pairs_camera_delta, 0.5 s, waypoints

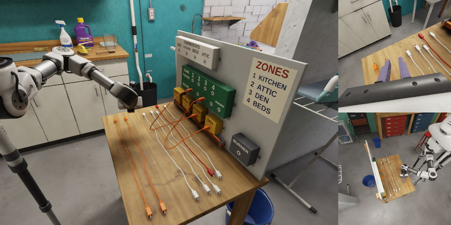R -196 -32 960, -12 13 98, 99 -9 14, 22. Base. Camera 585, 0 -85 -52

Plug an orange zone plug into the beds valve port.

position x=-42 y=+42 z=+41 rotation rx=-0.6 ry=-13.2 rz=-8.0 | base forward=+0 left=+0 turn_left=+0.0
